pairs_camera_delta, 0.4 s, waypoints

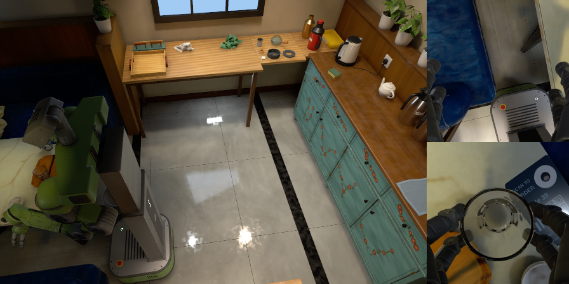R -1187 -5 1906, -33 46 82, 44 -70 57, 66, tips 18 -42 146, 18 40 147, -18 39 147, -18 -40 146. L -988 471 1435, -34 56 75, 11 -77 63, 126, tips 18 74 147, 18 -74 147, -18 -74 147, -18 74 147. Base. Camera 2312, 0 -63 -77

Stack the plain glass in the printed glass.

R: position x=+33 y=+36 z=-132 rotation rx=-0.1 ry=-3.2 rz=-4.0 grip=-15 thumb thumb_x=+0 thumb_y=+14 thumb_z=-2 index index_x=+0 index_y=-21 index_z=-3 middle middle_x=+0 middle_y=-21 middle_z=-4 ring ring_x=+0 ring_y=+21 ring_z=-3 | L: position x=+0 y=+0 z=+0 index index_x=+0 index_y=+0 index_z=+0 middle middle_x=+0 middle_y=+0 middle_z=+0 | base forward=+0 left=+0 turn_left=+0.0
